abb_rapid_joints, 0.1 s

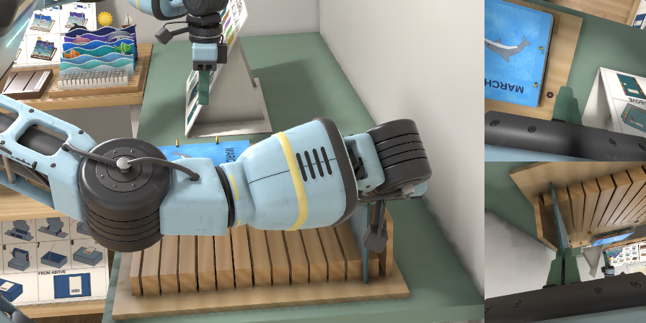R joints 95 31 -56 52 112 -81 -78, 655 -186 140, 0 79 -61, -100 1 1, 2. L joints 106 71 -83 112 88 -91 41, 435 379 118, -9 0 -100, 0 100 0, 0. Torso joints 373. Base. Camera 446 -1199 628, 4 92 -38, 100 -6 -5
T_ROB_R: MoveAbsJ [95.4,30.6,-55.7,51.8,111.7,-80.8,-78.4], vmax, fine, tool0;
T_ROB_R: g_MoveTo 2.4;
T_ROB_L: MoveAbsJ [106.2,71.3,-82.6,112.1,87.7,-90.6,40.6], vmax, fine, tool0;
T_ROB_L: g_MoveTo 0.0;
Set_torso [372.9];
Set_base [0.0,0.0,0.0];

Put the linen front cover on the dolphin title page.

T_ROB_R: MoveAbsJ [98.1,31.9,-55.7,54.3,114.9,-81.2,-75.6], vmax, fine, tool0;
T_ROB_R: g_MoveTo 0.2;
T_ROB_L: g_MoveTo 0.3;
Set_base [0.0,-0.1,0.0];
